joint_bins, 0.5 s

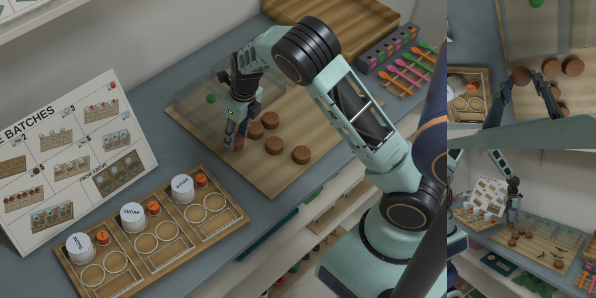R joints -23 40 -31 109 36 36 -40, 524 -6 74, 9 1 -100, 17 -99 0, 47. Torso joints 421. Base. Camera -168 673 1251, 46 -42 -79, -67 -74 0

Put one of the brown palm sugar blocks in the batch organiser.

72 115 112 127 115 143 182 80 128 128 128 128
